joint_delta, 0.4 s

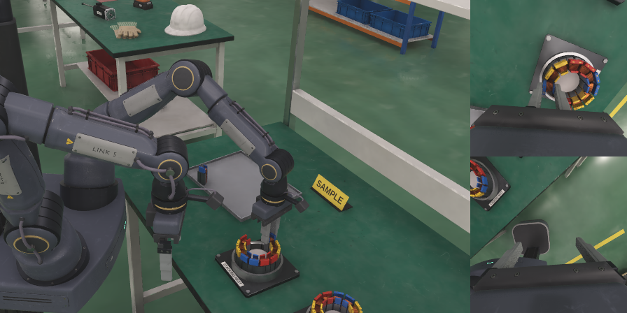R joints -11 2 -8 111 -21 70 11, 361 -261 266, 0 0 -100, 0 -100 0, 110. L joints -17 61 1 68 -24 60 -11, 573 42 81, -1 1 -100, -66 -75 0, 23. Torso joints 529. Base. Camera 501 -1064 980, -2 86 -51, 100 5 4

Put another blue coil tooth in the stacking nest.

L503512498501498487501477 B500500500
